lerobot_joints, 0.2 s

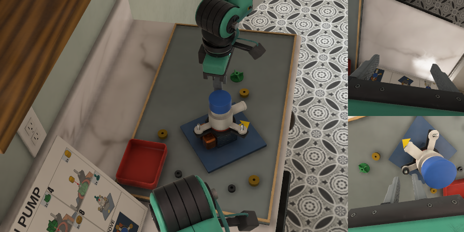R joints 96 55 -93 109 -86 90 -115, 552 -279 148, 0 0 -100, 19 98 0, 26. L joints 91 41 -77 103 -87 103 -117, 574 184 210, 0 0 -100, 0 100 0, 110. Torso joints 693. Base. Camera 496 464 980, 15 -61 -78, -99 -11 -10
{"right_j1.pos": 96.2, "right_j2.pos": 55.1, "right_j3.pos": -93.4, "right_j4.pos": 109.1, "right_j5.pos": -86.0, "right_j6.pos": 90.3, "right_j7.pos": -114.9, "right_grip.pos": 24, "left_j1.pos": 90.5, "left_j2.pos": 40.6, "left_j3.pos": -77.0, "left_j4.pos": 102.9, "left_j5.pos": -86.6, "left_j6.pos": 102.9, "left_j7.pos": -117.2, "left_grip.pos": 100, "t1.pos": 693.0, "forward.pos": 0.0, "left.pos": 0.0, "turn_left.pos": 0.0}

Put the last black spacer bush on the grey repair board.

{"right_j1.pos": 95.8, "right_j2.pos": 55.1, "right_j3.pos": -93.6, "right_j4.pos": 109.3, "right_j5.pos": -86.4, "right_j6.pos": 89.9, "right_j7.pos": -115.1, "right_grip.pos": 24, "left_j1.pos": 90.5, "left_j2.pos": 40.6, "left_j3.pos": -77.0, "left_j4.pos": 103.0, "left_j5.pos": -86.6, "left_j6.pos": 102.9, "left_j7.pos": -117.2, "left_grip.pos": 100, "t1.pos": 693.0, "forward.pos": -0.1, "left.pos": 0.0, "turn_left.pos": 0.0}
